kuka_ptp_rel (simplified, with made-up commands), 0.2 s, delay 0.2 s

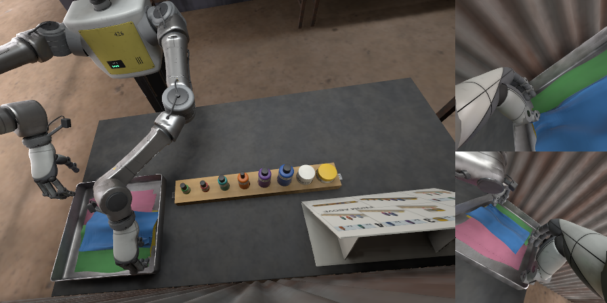R joints 95 55 -78 98 -112 72 -111, 668 -108 148, 4 0 -100, 100 -1 4, 69, tips 12 8 134, 25 93 135, 7 93 135, -11 94 132. L joints 77 23 -62 53 48 -63 48, 890 94 45, 2 0 -100, -100 1 -2, 32, tips 15 -26 134, 25 -75 136, 7 -75 135, -11 -75 132. Torso joints 631. Base. Camera 983 454 759, -50 -7 -86, 8 99 -12

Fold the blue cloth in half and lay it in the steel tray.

R: GRIP(69.4)
L: PTP_REL {A1 0.66, A2 1.00, A3 0.61, A4 1.64, A5 0.07, A6 -1.61, A7 -0.01}
L: GRIP(40.8)
L: SET_thumb({thumb_x -0.2, thumb_y 1.5, thumb_z 0.0})
L: SET_index({index_x 0.0, index_y -1.6, index_z 0.0})
L: SET_middle({middle_x 0.0, middle_y -1.6, middle_z 0.0})
L: SET_ring({ring_x 0.0, ring_y -1.0, ring_z 0.0})
